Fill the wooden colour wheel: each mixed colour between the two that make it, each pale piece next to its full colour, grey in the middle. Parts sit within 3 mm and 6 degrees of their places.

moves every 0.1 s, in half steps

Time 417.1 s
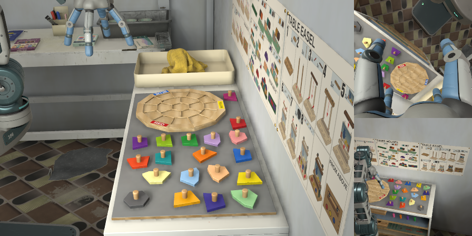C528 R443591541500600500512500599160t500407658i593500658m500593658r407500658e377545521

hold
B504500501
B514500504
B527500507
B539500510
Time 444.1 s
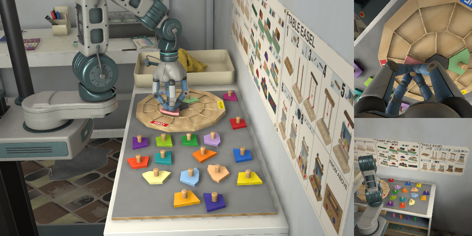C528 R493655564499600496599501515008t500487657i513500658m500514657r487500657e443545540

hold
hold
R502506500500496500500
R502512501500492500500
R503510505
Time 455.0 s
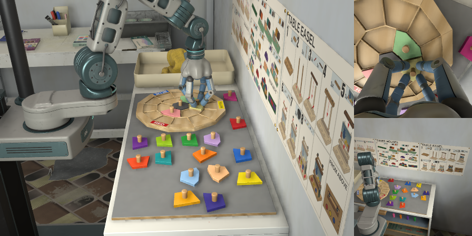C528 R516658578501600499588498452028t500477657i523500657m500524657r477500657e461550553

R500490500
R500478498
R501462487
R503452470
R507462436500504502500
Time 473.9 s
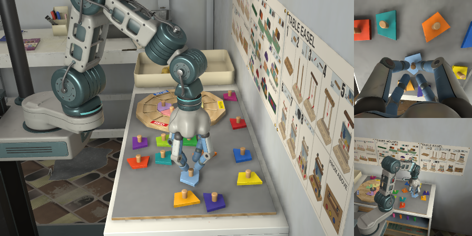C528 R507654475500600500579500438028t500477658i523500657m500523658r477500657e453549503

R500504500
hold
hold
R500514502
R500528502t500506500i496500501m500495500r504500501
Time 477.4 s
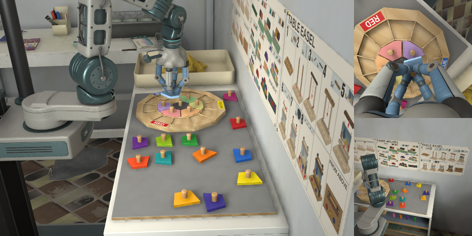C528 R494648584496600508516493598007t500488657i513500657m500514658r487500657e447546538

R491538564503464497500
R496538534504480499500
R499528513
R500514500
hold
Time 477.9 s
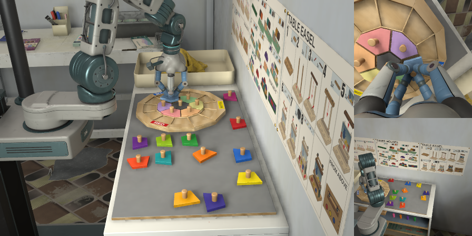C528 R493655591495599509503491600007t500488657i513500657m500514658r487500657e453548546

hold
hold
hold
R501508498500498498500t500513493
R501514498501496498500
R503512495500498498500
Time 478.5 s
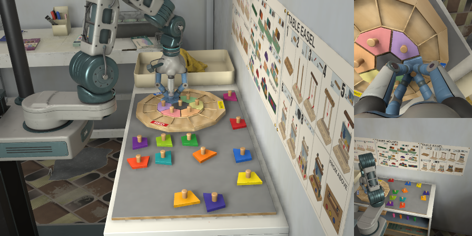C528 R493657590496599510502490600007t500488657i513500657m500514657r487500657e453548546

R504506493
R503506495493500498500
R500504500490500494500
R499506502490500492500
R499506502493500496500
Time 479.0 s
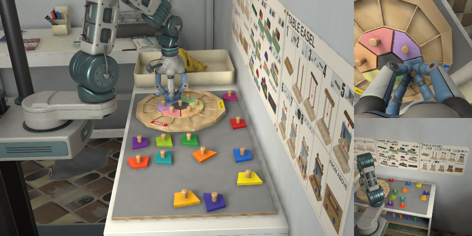C528 R493658590500600503501497600007t500488657i513500657m500514658r487500657e452548548

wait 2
Rt500509496i485501492m500483491r516501491
R500502500t500503498i495500497m500494497r506500497
Rt500499500i501500500m500501500r499500500
Rt500497500i503500500m500503500r497500500
Rt500495500i505500500m500505500r495500500
Rt500489500i510500500m500509499r490500500
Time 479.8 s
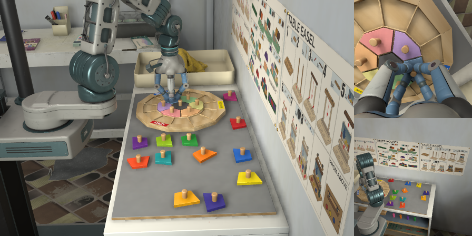C528 R493658590500600502501498600015t500484657i517500657m500518658r483500657e452548549

Rt500488500i511500500m500510499r489500500
Rt500489500i510500500m500506500r490500500
Rt500493501i507500500m500501500r493500500
R498498500m500501500r497500500
R498490500t500503500i493500498m500493498r508500498
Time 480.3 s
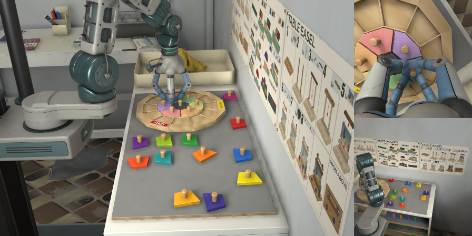C528 R493658590500600502501498600034t500472657i528500657m500525657r472500657e452548549

R499478496t500510496i483500494m500486494r517500494
R500460484500498498500t500515494i477500490m500480490r522500490
R497450462500494498500t500500501i503500502m500504502r497500502
R494462423498486500500t500497502i504500503m500503503r496500503
R492482391499480502500t500493504i512500506m500511506r489500506
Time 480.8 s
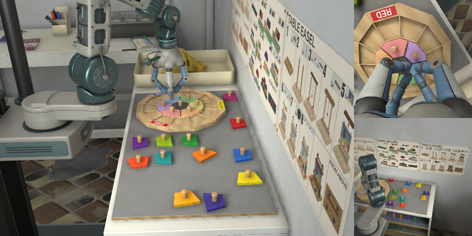C528 R492648578501600502494498600019t500479656i518500655m500518655r482500655e446546539

R490494375498480500500i506500503
R488498369498478500500r495500502
R488500369498478500500
R490500369498478500500m500501500
R489500371498478500500
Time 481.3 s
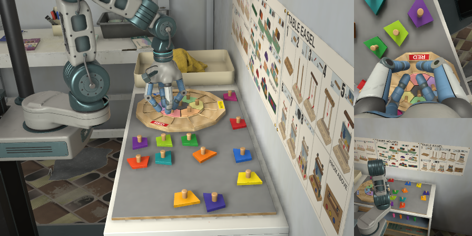C528 R489648544501600502474499597027t500477657i523500657m500523658r477500657e434545520

R490502377496480501500
R491514397496482501500
R494524423498486500500e498500467
R497528455e510500475
R499524480e514500488
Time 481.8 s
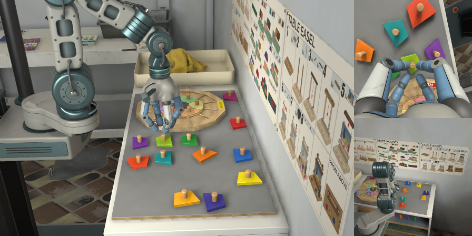C528 R487653523500600501463499593028t500477657i523500657m500523657r477500657e430545510

R501514496
R500506500
hold
hold
R500500502500498500500
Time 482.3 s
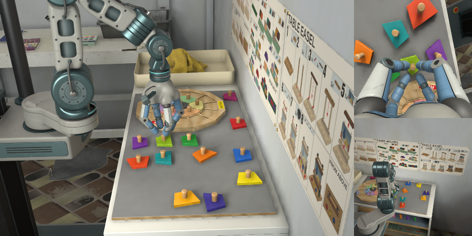C528 R487654523500600500463500593028t500477657i523500657m500523657r477500657e431545510

hold
R500506500
R500520500
R500530500t500504500i496500500m500495500r505500500e524504496
R500528502e523504494
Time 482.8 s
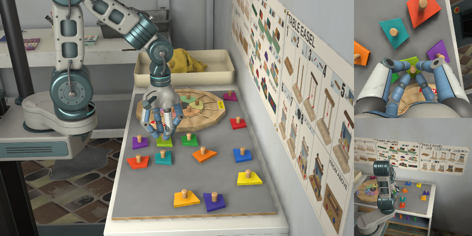C528 R487659523499600500462500593024t500479657i521500657m500521658r479500657e434545510

R500518500t500505500i495500500m500495500r505500500e514504497
R500508500t500505500i495500500m500495500r505500500
Rt500505500i495500500m500495500r505500500
Rt500505500i495500500m500495500r505500500
Rt500505500i495500500m500495500r505500500
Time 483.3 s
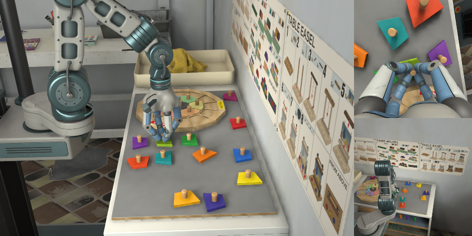C528 R487660523500600500462500593012t500485658i516500658m500516658r485500658e436546510

Rt500503498i495500497m500494497r505500497
Rt500508495i487500492m500487492r513500492
R500496500t500512492i480500487m500479487r520500487
R500484500t500512493r520500488
R503464505r519500489
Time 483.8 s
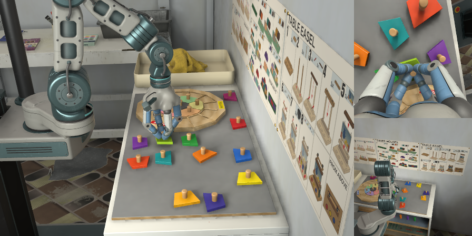C528 R487658523500600500462500593008t500487656i513500656m500514657r487500657e435546509

R508444515500498498500
R522440540500494498500
R538454573502488500500
R554474602502482500500
R561490615501480498500
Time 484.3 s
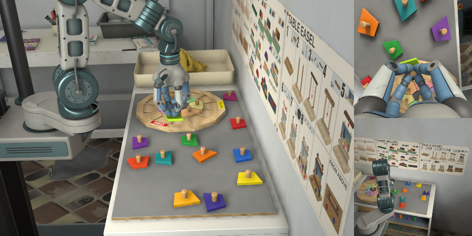C528 R497646540501600501453500588008t500487656i513500656m500514657r487500657e436546513

R562498617503478495500
R564500616503480495500
R564500616503480495500
R562500619503480495500
R562502617503478495500
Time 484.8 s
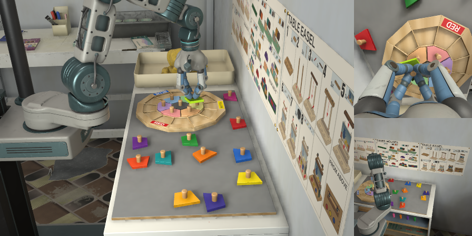C528 R513646571504600503438500578008t500487656i513500656m500514657r487500657e454549531

R561504613503480495500
R553514598503482495500
R541532574503486495500
R526540545
R511536520501496498500
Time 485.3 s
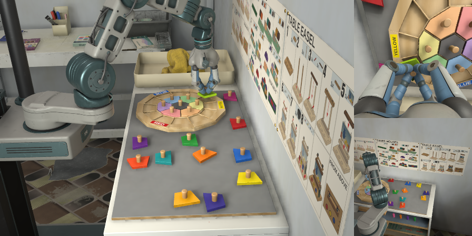C528 R524653591506600505429500570008t500487656i513500656m500514657r487500657e467557548

R503522503
R500510500501500498500
hold
hold
hold
hold
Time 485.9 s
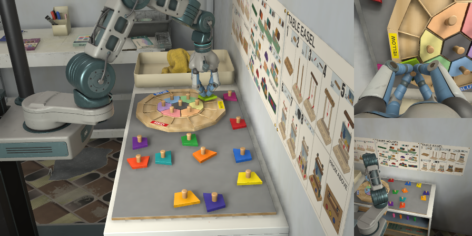C528 R525655591507600506428501570008t500487656i513500656m500514657r487500657e468558549

R500506500502506501500
R500512500502512501500
R497510497500510502500
R493504496499504502500
R495502497498500507500
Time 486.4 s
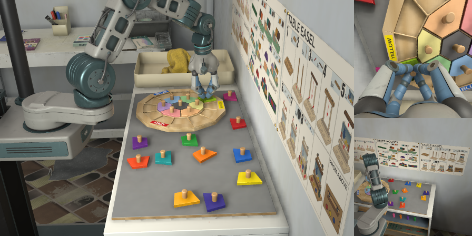C528 R524657591506600506433499574008t500487656i513500656m500514657r487500657e469558549

R500504500494500510500
R504506501494500510500
R502506501496500507500
R502504500497500505500
R500502500
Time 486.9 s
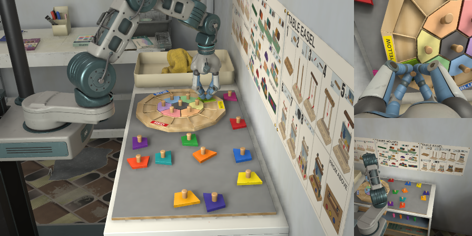C528 R524658591499600502433497574007t500487656i513500656m500513657r487500657e472560552

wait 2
R500500500t500505497i491500495m500490494r510500495
Rt500499500i501500500m500499500r501500500
Rt500498500i502500500m500502500r498500500
R500500500t500496500i504500500m500504500r496500500
Rt500493500i507500500m500508500r492500500
Rt500492501i507500500m500508500r491500500
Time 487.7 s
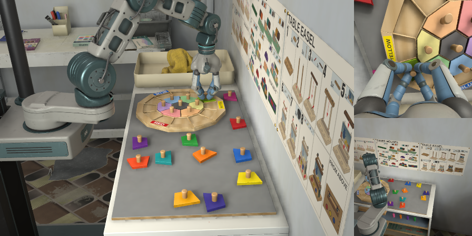C528 R524658591498600502433497574017t500482656i518500657m500518657r483500657e472561552

Rt500495501i505500501r491500500
R500498500t500497501m500502500
R500490500r499500501
R502478500i501500500
R512460505501500494500
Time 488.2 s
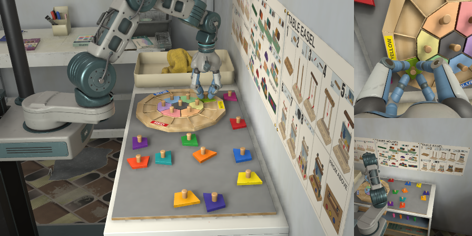C528 R524656591499600502433498574028t500476657i523500657m500523657r475500658e472560552

R526452514501498485500r501500500
R552462528499496471500
R576482539496496460500
R578502541496496460500
R564514534497498464500
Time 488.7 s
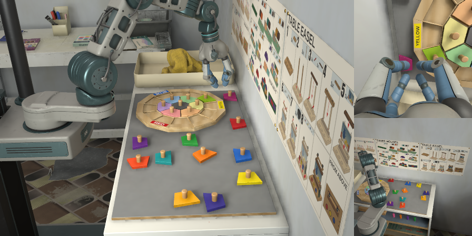C528 R539649598523597501432515572028t500476657i524500657m500523657r476500658e470560557

R542520519498498476500
R521520509499498488500
R507514504501500494500
hold
hold
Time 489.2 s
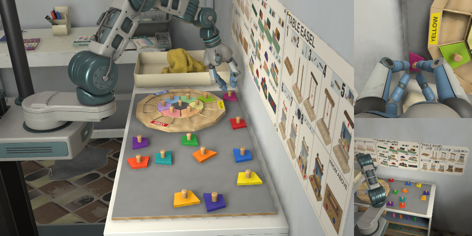C528 R545652601534594501434524571028t500476657i524500657m500523657r476500658e471562561

hold
hold
hold
R504504499498496500500
R508510498498494500500
R508522500498496500500
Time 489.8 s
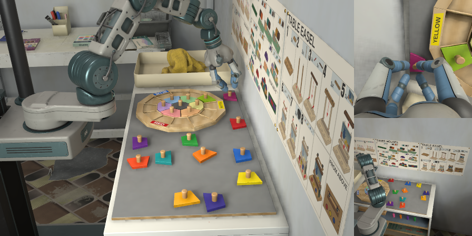C528 R546653601534594501432524570028t500476657i524500657m500523657r476500658e471562561

R506530499t500505500i495500500m500496500r505500500
R502532500
R500526500t500505500m500496500r505500500
R498516500t500505500i495500500m500495500r506500500
Rt500505500i495500500r506500500
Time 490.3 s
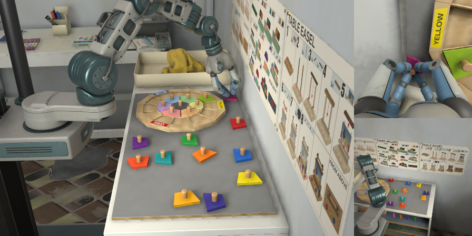C528 R547660601534594500432524569015t500483658i517500657m500517657r483500658e474565563

Rt500505500m500496501r506500500
Rt500500499i496500501m500496501r501500500
Rt500502499i499500499m500499499r503500498
Rt500507496i491500495m500492495r511500494
R502500500t500513494i484500491m500485491r519500490
R502490500t500511495i486500492m500486492r517500491
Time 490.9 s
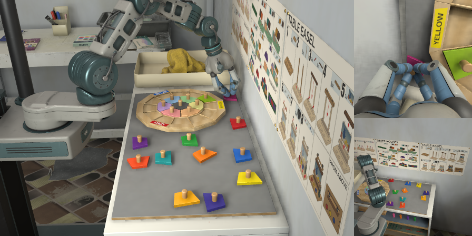C528 R547660601534594500432524569010t500486657i514500657m500514657r485500657e474565563

R500478498m500487493
R493458496500508500500r515500492
R482444492500518500500t500509495
R461446483500540500500t500510495i486500492m500486492r516500491
R441460471499562502500t500511494i484500491m500484491r518500490e466480502
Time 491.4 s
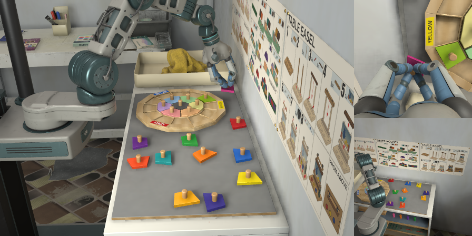C528 R543649598534594496443524578009t500486657i514500657m500514657r486500657e469560561

R430478466497576503500t500513493i482500489m500482489r520500488
R426492460497582503500i481500489m500481489r521500488
R424500461496584501500
R424502461496584501500
R424502461496584501500
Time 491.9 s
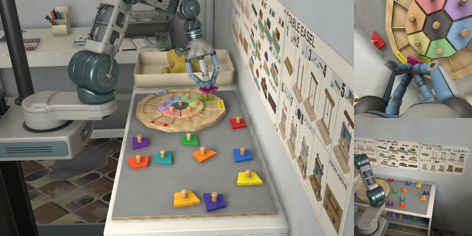C528 R523646588522594474509525596009t500486657i513500656m500514656r486500657e462557563

R426502460497582503500
R426500458495582503500
R425500457494584501500
R426502458496584501500
R425502457496584501500e496494451
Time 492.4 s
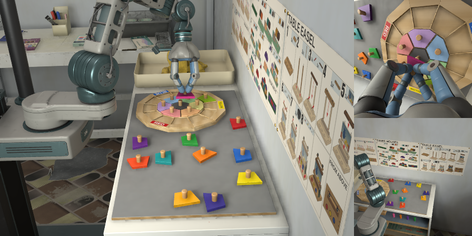C528 R503646578497593464572527564009t500486657i513500656m500514656r486500657e459554560

R427500454497584503500
R427500454497582503500
R428504458496580501500
R432508459496576501500
R444522464499564502500
